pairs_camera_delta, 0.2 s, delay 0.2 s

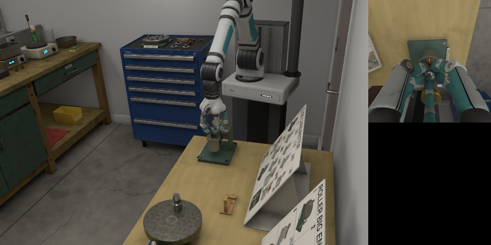R 121 30 1420, 7 88 46, -24 -43 87, 20, tips 0 -17 146, 17 -6 145, 11 15 146, -11 14 146, -17 -5 146. Base. Camera 831, -7 -88 -46

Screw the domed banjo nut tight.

position x=+0 y=+0 z=+0 rotation rx=+0.2 ry=+0.6 rz=+0.1 grip=+4 thumb thumb_x=+0 thumb_y=-2 thumb_z=+0 index index_x=+2 index_y=+0 index_z=+0 middle middle_x=+1 middle_y=+2 middle_z=+0 ring ring_x=-1 ring_y=+2 ring_z=+0 little little_x=-2 little_y=+0 little_z=+0 | base forward=+0 left=+0 turn_left=+0.0
